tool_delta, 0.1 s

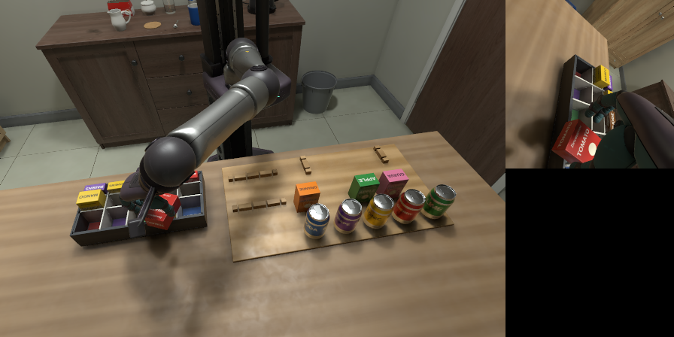R -234 510 345, 6 98 19, -97 1 25, 66, tips 15 6 124, 24 87 126, 6 87 125, -10 41 66, -21 39 60. Base. Camera 623, -2 74 67, 100 3 0

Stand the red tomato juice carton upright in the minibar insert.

R499498500500500500499t500500500i500500500m500500500r500500500l500500500 B500500500
